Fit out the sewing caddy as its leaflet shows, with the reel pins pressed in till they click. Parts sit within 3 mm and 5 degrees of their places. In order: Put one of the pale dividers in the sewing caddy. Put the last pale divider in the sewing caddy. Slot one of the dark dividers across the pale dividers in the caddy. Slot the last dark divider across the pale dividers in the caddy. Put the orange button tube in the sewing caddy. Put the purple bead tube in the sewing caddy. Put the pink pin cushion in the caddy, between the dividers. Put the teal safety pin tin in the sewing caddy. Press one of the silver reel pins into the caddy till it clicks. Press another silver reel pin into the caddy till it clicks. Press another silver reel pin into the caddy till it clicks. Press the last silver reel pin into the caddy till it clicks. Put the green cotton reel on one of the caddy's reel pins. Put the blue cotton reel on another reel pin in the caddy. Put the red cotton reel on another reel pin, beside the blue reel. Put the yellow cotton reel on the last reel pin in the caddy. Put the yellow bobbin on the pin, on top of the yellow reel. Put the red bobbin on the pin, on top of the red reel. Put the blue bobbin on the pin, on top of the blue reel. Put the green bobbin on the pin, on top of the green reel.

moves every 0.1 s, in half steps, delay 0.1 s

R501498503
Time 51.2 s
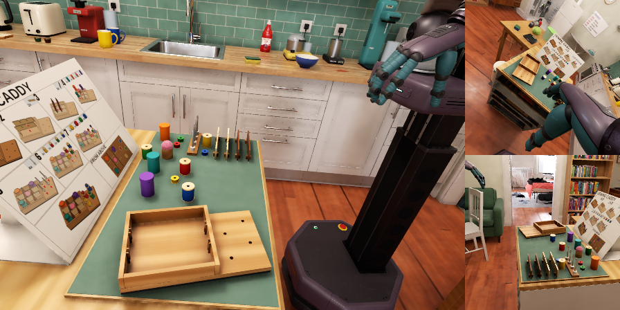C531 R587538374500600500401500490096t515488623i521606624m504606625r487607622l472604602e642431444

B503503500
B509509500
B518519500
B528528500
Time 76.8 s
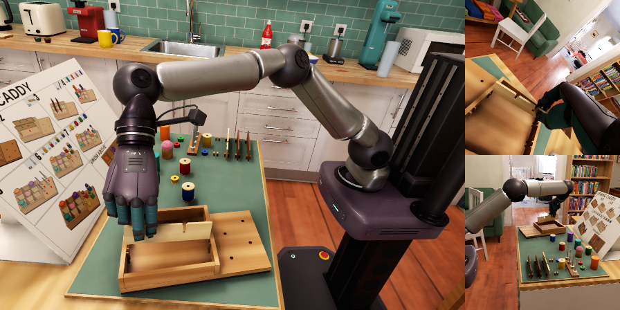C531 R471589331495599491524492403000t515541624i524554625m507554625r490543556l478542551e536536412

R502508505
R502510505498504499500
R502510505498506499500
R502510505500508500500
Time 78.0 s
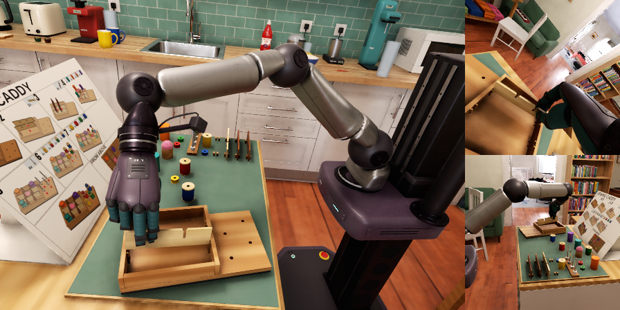C531 R471593331494599489526491404000t515541624i524554625m507554625r490543556l478542551e535537414

R501504507501512494500
R498508508503512490500
R497508505503508490500
R500506500502500492500
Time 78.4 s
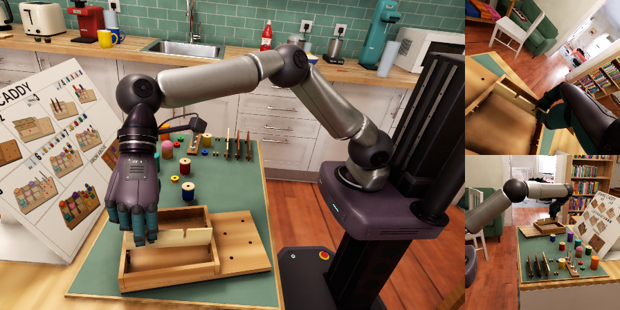C531 R471594332497600491521491403000t515541624i524554625m507554625r490543556l478542551e535537414

R502504496501496494500
R504504497500494496500
hold
R503502504501500498500
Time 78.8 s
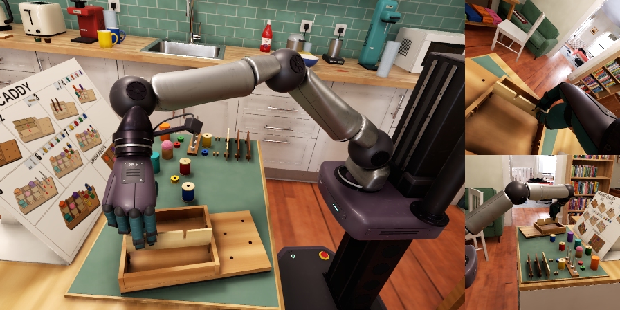C531 R471595331501600491522491403000t515541624i524554625m507554625r490543556l478542551e534539412

R501500507500504500500
R502502505
R501504503500502500500
R502508501501500498500
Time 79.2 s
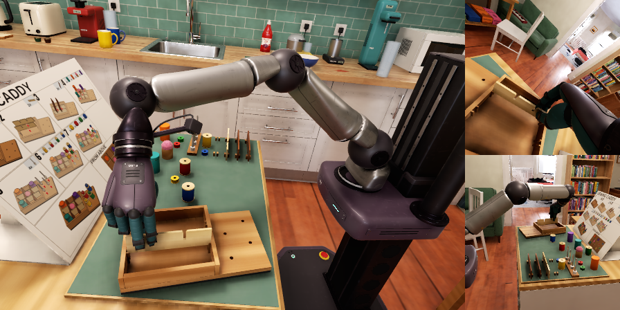C531 R471595331501600491521491403000t515541624i524554625m507554625r490543556l478542551e534539412

R500512500
R501512503
R501514503
R501514503
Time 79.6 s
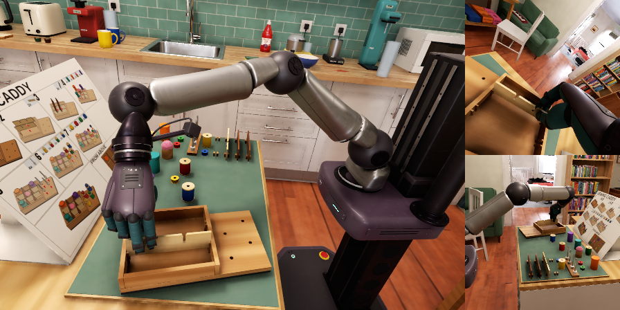C531 R471597331502600492521492403000t515541624i524554625m507554625r490543556l478542551e533540412

R501514503
R501512503
R501510503
R502508501
